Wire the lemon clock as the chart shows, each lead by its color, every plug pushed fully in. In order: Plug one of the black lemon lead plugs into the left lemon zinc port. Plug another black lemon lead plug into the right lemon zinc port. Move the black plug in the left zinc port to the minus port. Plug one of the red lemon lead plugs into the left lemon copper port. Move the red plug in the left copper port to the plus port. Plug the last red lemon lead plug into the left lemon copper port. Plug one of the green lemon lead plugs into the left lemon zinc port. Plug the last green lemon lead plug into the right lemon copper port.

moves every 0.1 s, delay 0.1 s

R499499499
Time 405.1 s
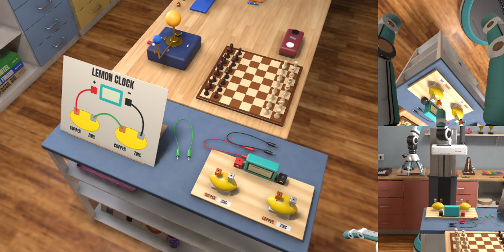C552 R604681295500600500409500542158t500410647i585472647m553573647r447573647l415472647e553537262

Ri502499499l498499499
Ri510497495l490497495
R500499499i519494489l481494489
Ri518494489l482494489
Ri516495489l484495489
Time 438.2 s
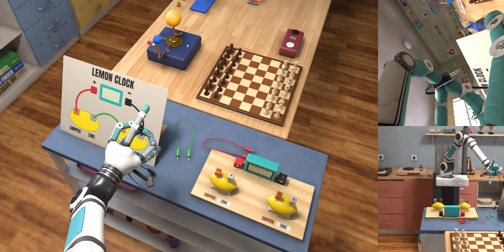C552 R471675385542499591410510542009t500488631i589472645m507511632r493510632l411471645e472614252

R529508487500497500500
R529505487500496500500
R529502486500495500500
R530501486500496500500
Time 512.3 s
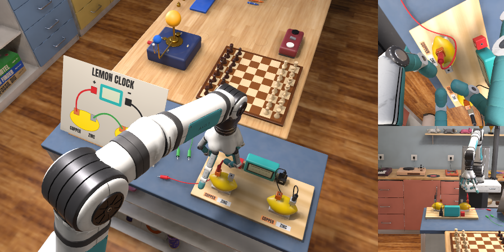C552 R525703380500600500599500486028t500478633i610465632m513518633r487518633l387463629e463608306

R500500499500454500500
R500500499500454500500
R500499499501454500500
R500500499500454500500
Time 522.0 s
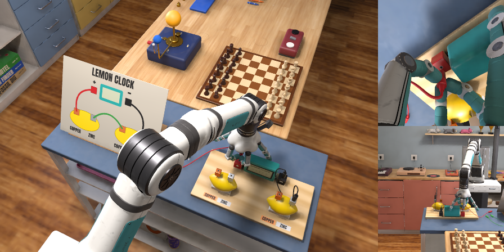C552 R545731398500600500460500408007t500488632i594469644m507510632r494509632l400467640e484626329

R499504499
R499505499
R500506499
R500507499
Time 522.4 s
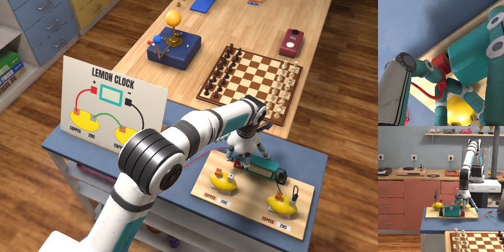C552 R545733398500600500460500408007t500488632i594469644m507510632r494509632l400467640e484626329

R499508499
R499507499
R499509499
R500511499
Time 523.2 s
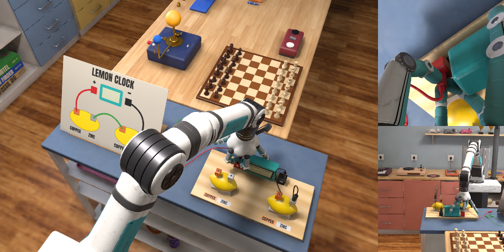C552 R545736399501600500460500408008t500489631i594469643m508510631r494510631l400467640e485628330

R499513499
hold
R501500500500500500500
R500500499
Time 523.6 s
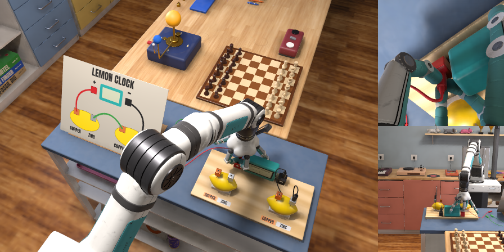C552 R545736399501600501459501409008t500489631i594469643m508511631r494510631l400467640e485628330

hold
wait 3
R500499499
hold
hold
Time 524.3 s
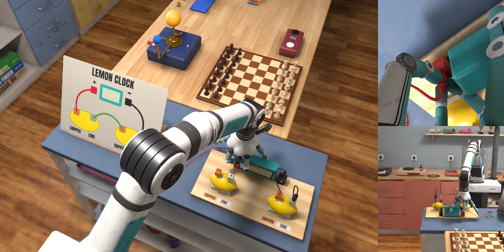C552 R545736399501600500459501409008t500489632i594469643m507511632r494510632l400467640e485627330

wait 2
Rt500510492m493490492r506490492l501500500
Rt500508494m495492494r505492494
R500500499t500503498m498496498r502497498l499500500
R500501499500500501500t500500499m499500500r501500500
R499501499t500499500m500501500r500501500
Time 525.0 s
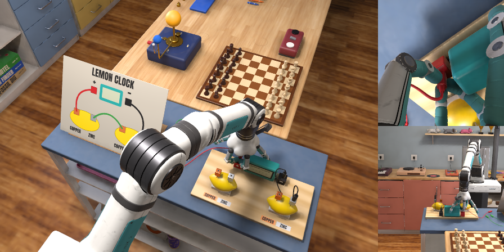C552 R545735399501600500460501409008t500489632i594469643m508511632r493510632l401468640e485627330

R499500499t500501500m500500499r500500499
R499498499t500501500r500500499l501500501
R499495499t500500499m500501500r499501500
R499488499t500495499m503503500r497504500l500500501
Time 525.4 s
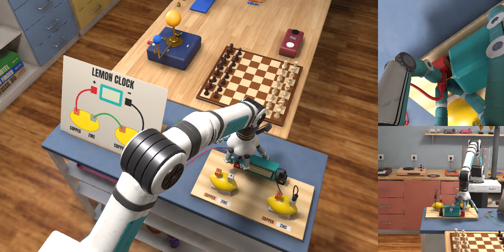C552 R545735399500600500460500409011t500487633i594469643m508512633r493511632l400467640e485627330

R499482499t500498499i505499497m501501500r499501500l496499497
R500477499t500495500i507498496m502503500r498503500
R500473500t500498501i510497493m501501500l495498496
R500468500t500495501i512496491m503504500r497504501
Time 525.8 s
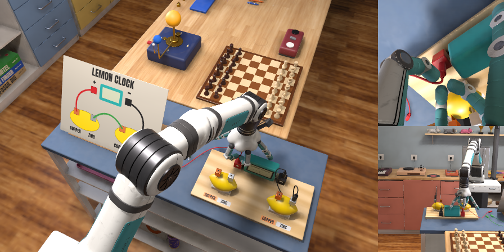C552 R545727399500600500459500409018t500483632i599468640m510514633r491514632l399467639e483625328

R500465499t500495501r497504501l491497492
R501462499t500496500i508497493r497503500
R501461499i504499497
R500466499i504499496l495498496
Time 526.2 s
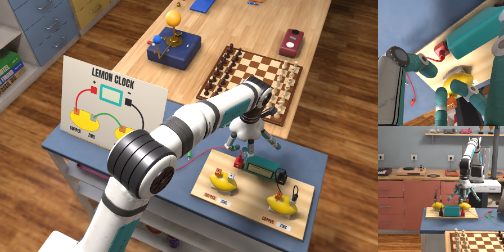C552 R545712399500600500459500409027t500478633i608465633m513518633r488517633l395466636e480622325

R500474499
R500484499i504499496l497499497
R500494499l496499497
Rl496499496
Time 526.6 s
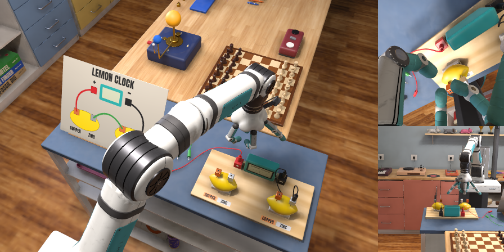C552 R545703399500600500459500409028t500478632i612464630m513518633r487518632l392465634e479620324

Rl496499497
Rl496499496
B494500500
Rl497499497 B480500500
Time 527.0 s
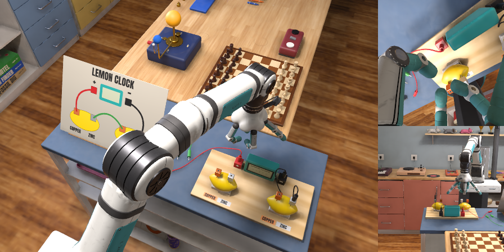C552 R545703399500600500459500409028t500478632i613464629m513518633r487518632l390464632e479620324

B464500500
B452499500
B445499501
B444499501
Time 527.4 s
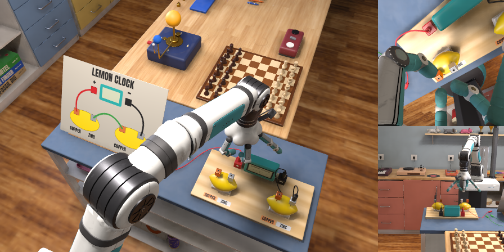C552 R538703383500600500459500409028t500478632i613464629m513518633r487518632l387463629e473620311

B450499500
B460500500
B474500500
hold
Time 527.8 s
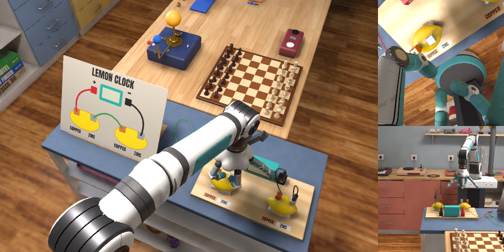C552 R530703365500600500460500409028t500478632i613464629m513518633r487518632l387463629e465620292

hold
hold
hold
hold
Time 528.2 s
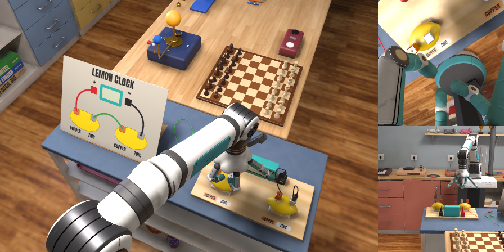C552 R530703365500600500460500409028t500478632i613464629m513518633r487518632l387463629e464620290

hold
hold
hold
R493501501500499500500
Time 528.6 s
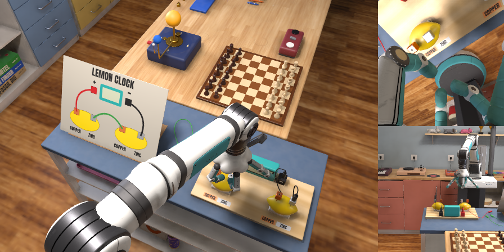C552 R530703365500600500460500409028t500478632i613464629m513518633r487518632l387463629e464620290

R484503504499497500500
R475505507499494501500
R468508509499492501500
R459510512500490500500
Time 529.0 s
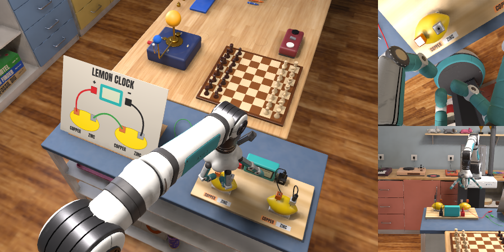C552 R522705367499600499465499406028t500478632i613464629m513518633r487518632l387463629e462619290

R452512514500488500500
R447513516500486500500
R444514517500484500500
R443515517501484500500
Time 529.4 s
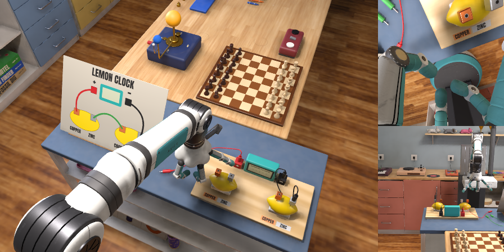C552 R501711375500600498484498401028t500478632i613464629m513518633r487518632l387463629e454617291

R445516518501485500500
R452517522501486501500
R462519525501488501500
R480519527501493500500
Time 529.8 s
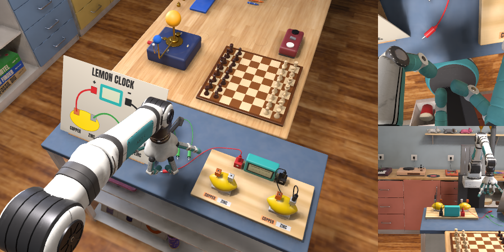C552 R479718384500600499506499400028t500478632i613464629m513518633r487518632l387463629e446617295

R496517525
R505513520501500501500
R506509513
R504504506
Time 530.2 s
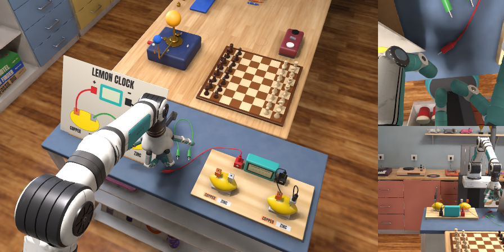C552 R477726395500600499510499401028t500478632i613464629m513518633r487518632l387463629e447625305

hold
hold
hold
hold
hold
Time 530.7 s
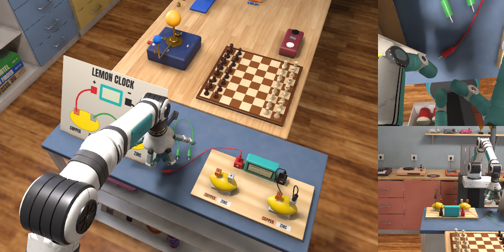C552 R478726395500600500510500400028t500478632i613464629m513518633r487518632l387463629e448625306

R501498498
hold
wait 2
R499500491
R496502482
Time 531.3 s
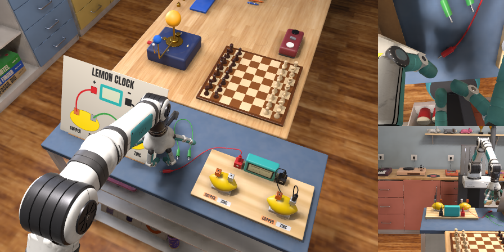C552 R478726395500600500510500400028t500478632i613464629m513518633r487518632l387463629e448625306

R493503473500499500500
R491504465
R489508456
R491513456500499500500
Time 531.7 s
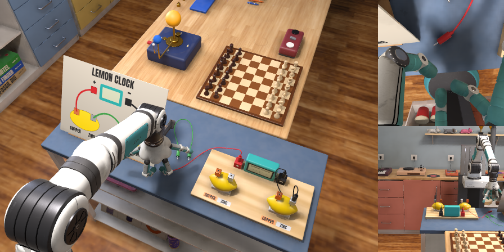C552 R474728383500600500511500401028t500478632i613464629m513518633r487518632l387463629e445617295

R502520487
R514526523
R519529542499499500500
R518525541500499500500
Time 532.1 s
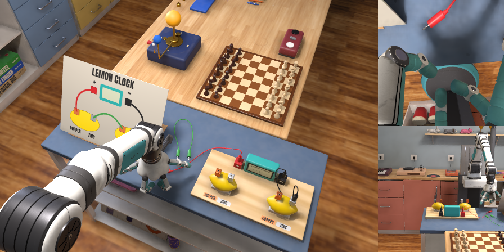C552 R476738382500600499512499401028t500478632i613464629m513518633r487518632l387463629e448623303

R513523530
R508522518
R504519508
R502513502t500501500m499498500r501499500
